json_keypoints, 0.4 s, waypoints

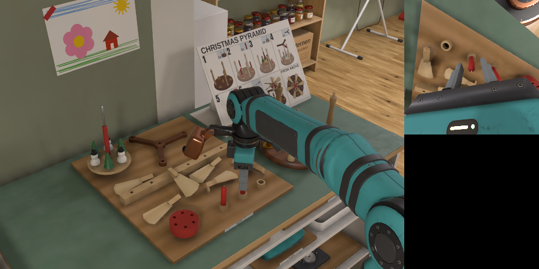R 405 -271 69, 0 0 -100, -38 92 0, 40. Camera -6 620 848, 43 -72 -55, -86 -52 0
{"arm": {"points": [405.7, -271.5, 189.3, 416.7, -299.1, 69.2, 393.6, -243.4, 69.4]}}

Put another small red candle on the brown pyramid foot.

{"arm": {"points": [405.2, -271.6, 188.0, 409.5, -282.9, 68.0, 400.1, -260.0, 68.0]}}
